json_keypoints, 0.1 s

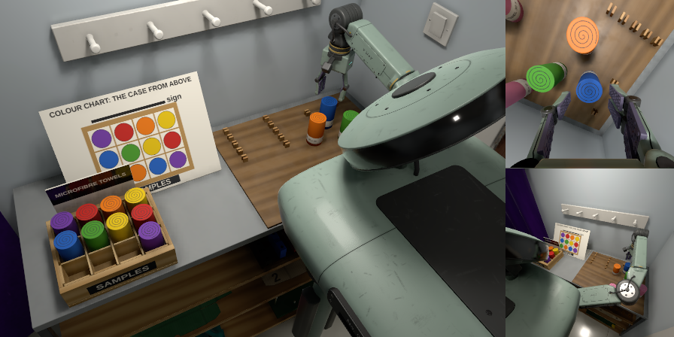R 705 -316 936, 1 0 -100, 88 47 0, 64. Base. Camera -128 406 1709, 60 -32 -73, -45 -89 2
{"arm": {"points": [703.7, -315.7, 1055.6, 667.8, -335.9, 935.4, 741.5, -296.3, 935.8]}, "base": [0.0, 0.0, 0.000]}

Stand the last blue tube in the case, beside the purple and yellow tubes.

{"arm": {"points": [703.8, -315.5, 1053.1, 667.8, -335.7, 932.9, 741.6, -296.1, 933.3]}}
